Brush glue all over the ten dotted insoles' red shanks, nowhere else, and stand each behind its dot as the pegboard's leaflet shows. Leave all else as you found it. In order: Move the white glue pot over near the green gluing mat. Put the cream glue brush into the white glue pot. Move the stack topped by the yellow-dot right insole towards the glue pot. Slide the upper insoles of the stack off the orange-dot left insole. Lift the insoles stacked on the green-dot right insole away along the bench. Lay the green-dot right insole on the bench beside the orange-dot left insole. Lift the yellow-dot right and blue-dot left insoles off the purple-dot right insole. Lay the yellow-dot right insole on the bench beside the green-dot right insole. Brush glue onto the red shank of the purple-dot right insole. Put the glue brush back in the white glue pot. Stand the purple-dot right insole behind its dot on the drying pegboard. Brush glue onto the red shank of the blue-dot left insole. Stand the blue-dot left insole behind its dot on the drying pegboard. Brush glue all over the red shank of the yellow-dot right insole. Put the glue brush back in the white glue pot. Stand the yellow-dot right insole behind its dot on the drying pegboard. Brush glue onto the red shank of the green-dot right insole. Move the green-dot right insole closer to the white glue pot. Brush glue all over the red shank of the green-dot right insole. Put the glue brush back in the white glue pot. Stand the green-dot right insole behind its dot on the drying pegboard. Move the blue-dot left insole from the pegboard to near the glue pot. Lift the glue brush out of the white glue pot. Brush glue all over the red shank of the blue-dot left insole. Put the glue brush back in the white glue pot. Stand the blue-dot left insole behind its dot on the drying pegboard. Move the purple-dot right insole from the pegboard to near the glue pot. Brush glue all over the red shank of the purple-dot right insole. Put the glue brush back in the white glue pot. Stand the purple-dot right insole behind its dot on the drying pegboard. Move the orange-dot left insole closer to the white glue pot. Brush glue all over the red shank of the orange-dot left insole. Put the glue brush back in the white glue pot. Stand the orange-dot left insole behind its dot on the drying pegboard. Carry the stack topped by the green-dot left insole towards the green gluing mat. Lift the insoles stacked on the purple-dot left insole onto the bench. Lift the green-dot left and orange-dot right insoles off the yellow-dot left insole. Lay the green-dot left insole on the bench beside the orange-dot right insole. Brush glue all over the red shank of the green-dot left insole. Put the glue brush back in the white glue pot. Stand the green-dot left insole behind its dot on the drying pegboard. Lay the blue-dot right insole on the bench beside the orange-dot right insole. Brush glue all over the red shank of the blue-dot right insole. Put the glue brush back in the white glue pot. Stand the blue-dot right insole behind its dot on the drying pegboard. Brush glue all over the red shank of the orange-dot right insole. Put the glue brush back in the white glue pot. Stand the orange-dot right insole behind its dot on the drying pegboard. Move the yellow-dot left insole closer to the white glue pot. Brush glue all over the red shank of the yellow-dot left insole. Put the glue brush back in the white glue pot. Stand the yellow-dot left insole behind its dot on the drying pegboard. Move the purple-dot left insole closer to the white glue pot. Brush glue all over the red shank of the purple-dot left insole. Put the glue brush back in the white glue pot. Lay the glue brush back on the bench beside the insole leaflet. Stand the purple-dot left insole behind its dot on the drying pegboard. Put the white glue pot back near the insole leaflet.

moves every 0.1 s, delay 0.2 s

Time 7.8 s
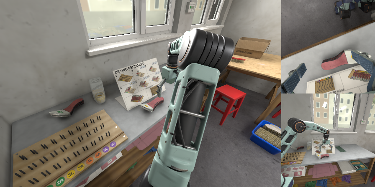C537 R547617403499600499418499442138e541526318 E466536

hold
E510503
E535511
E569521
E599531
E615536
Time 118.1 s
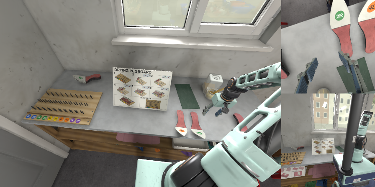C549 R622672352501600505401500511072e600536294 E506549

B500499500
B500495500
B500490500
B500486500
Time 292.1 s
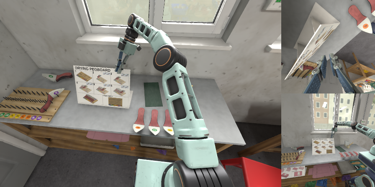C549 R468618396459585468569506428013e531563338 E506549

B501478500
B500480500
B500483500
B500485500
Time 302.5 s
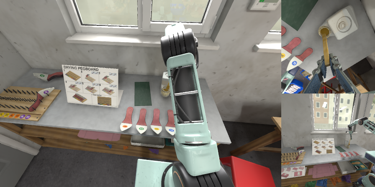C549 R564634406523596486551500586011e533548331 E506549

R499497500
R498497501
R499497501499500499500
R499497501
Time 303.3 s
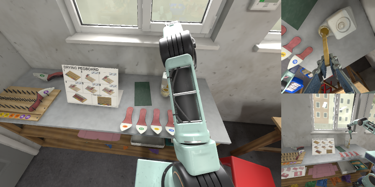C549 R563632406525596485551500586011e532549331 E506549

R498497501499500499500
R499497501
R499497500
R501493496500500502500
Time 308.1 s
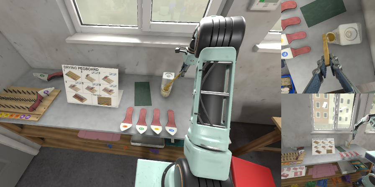C549 R573634403490599501508500600011e551537323 E506549

R499499503
hold
hold
R502501501500499495500
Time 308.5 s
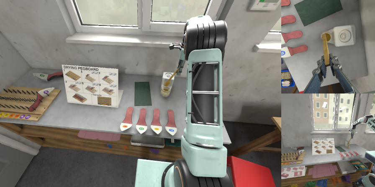C549 R570630409501600500508500600011e547540326 E506549

R503503503500499491500
R500510503500500493500
R499518502
R499523501
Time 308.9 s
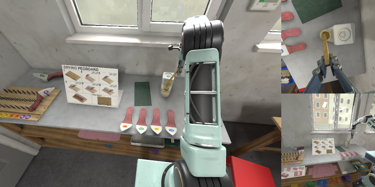C549 R570631410508600501507499600011e544540326 E506549

R498524500500500501500
R498522500500500503500
R501521500501500505500
R503521500501500506500
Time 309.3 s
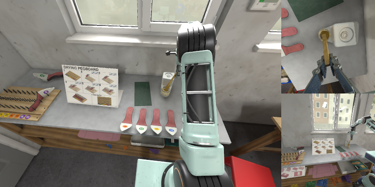C549 R570640410509600500508499600011e543543328 E506549

R503520500501500507500
R503516500501500507500
R505514499500500507500
R507511499500500507500
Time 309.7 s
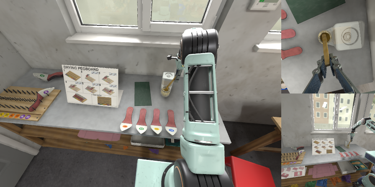C549 R570649410501600501508499600011e548547330 E506549

R507510499501500508500
R507509499501500508500
R507510499501500507500
R506508500501500506500
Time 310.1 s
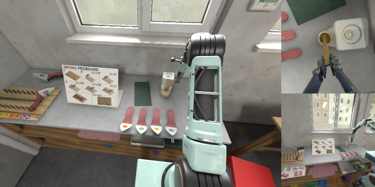C549 R573655410490599501508500600011e555550332 E506549

R505506500501500506500
R504503500
R501501500500500501529
hold
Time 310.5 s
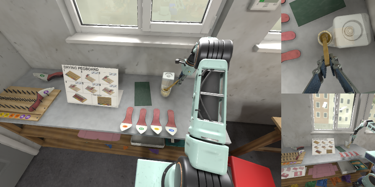C549 R576658410480598502508499600011e562554332 E506549

hold
hold
hold
hold
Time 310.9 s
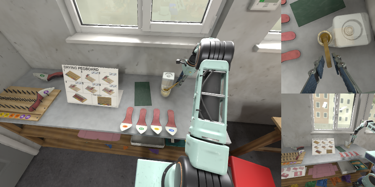C549 R576658410479598502508499600036e562554332 E506549

hold
hold
hold
hold
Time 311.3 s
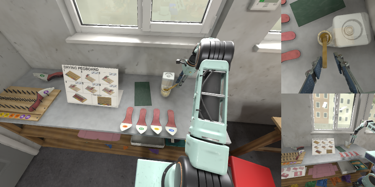C549 R576658410479598502508499600040e562554332 E506549

hold
R501495499
R503487499500500500506
R505477499500500499500
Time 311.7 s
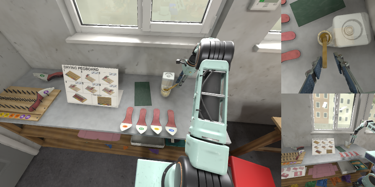C549 R576658410479598502508499600040e562554332 E506549

R506471500499499498500
R503475500499499497500
R502483501499500496500
R501492500
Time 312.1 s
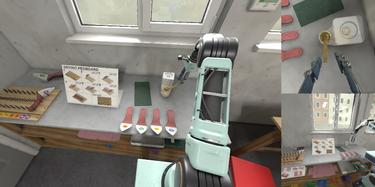C549 R577651409480598502508499600046e562550331 E506549

hold
hold
hold
hold
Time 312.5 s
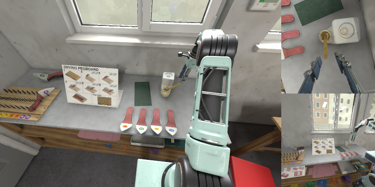C549 R578645409484599501507500600046e560549330 E506549

hold
hold
hold
hold
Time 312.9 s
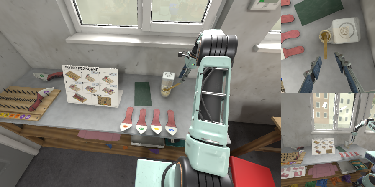C549 R578645409484599501507500600046e560549330 E506549

hold
hold
hold
R499502498499504500490
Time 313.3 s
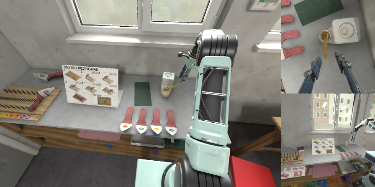C549 R578645409484599501507500600046e560549330 E506549

R498504496498509500500
R498509495497510500500
R498513496497509500500
R497518498498506500500
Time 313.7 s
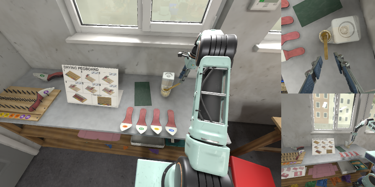C549 R578645409484599501512501599042e560548330 E506549

R496520499
R496518500
R497514500
R499509500
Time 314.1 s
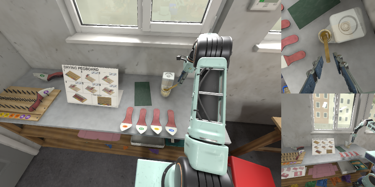C549 R577653407484599499523505597036e559551332 E506549

R500503500
hold
R500499500501500500473
hold
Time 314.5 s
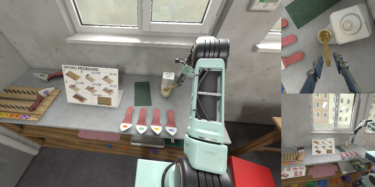C549 R576657407484599499523505597036e559553333 E506549

hold
hold
hold
hold
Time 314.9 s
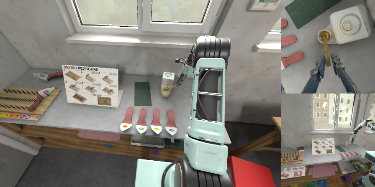C549 R576657407484599500523504597015e559552332 E506549

hold
R500500500500500500496
R500500500500500500504
hold
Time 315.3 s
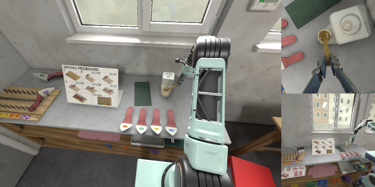C549 R576657407484599500523504597013e559552332 E506549

hold
hold
hold
R497496500499499497500
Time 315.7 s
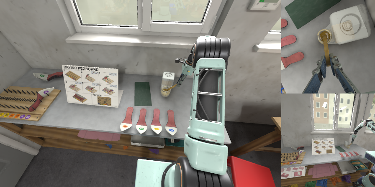C549 R576657407484599500523504597013e559552332 E506549

R493491501499498493500
R490487502499498490500
R489485502499498489500
R490485503499498489500
